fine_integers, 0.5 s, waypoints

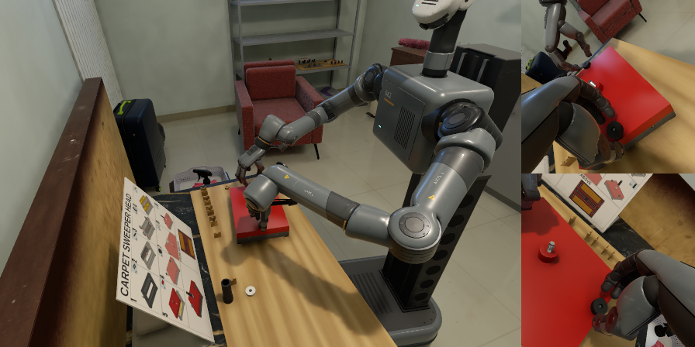R 560 -165 93, -1 0 -100, 96 28 -1, 34, tips 17 21 124, 26 72 125, 6 72 125, -13 40 66. L 550 65 88, 1 0 -100, 0 100 0, 37, tips 16 -20 123, 26 -74 125, 6 -74 125, -13 -40 66. Base. Camera 633 766 748, -10 -82 -56, -99 13 -3
55969,-16480,9258,-18738,-25044,68,3447,1654,2129,12367,2585,7242,12464,560,7209,12492,-1311,4028,6647,55038,6549,8835,-67,31352,31,3737,1634,-2016,12334,2599,-7390,12472,560,-7416,12486,-1308,-3990,6615,0,0,0

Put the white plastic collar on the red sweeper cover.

55907,-16463,10284,-9292,-28587,-150,4216,1669,1726,12368,2585,7641,12464,560,7558,12493,-1325,4021,6620,55047,6529,11678,-73,31352,25,5002,1635,-1305,12332,2684,-8037,12469,560,-8026,12482,-1319,-3991,6624,0,0,0
